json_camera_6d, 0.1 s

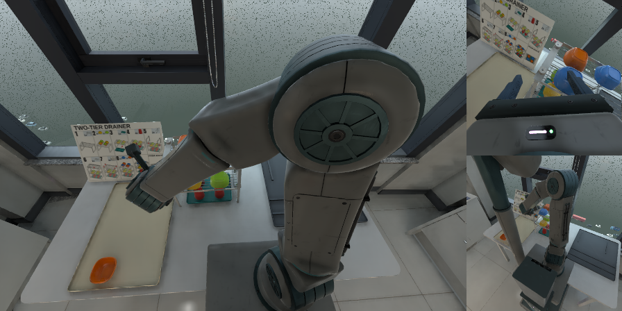R -238 34 573, -29 -18 94, 79 -59 13, 94. Base. Camera 791, 0 -66 -75
{"arm": {"position": [-0.238, 0.034, 0.573], "rotation": [-0.534, -0.784, -0.316, 0.794, -0.594, 0.133], "gripper": 0.094}, "base": [0.000, 0.000, 0.000]}

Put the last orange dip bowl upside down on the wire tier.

{"arm": {"position": [-0.267, 0.059, 0.565], "rotation": [-0.724, -0.547, -0.421, 0.564, -0.820, 0.096], "gripper": 0.094}, "base": [0.000, 0.000, 0.000]}
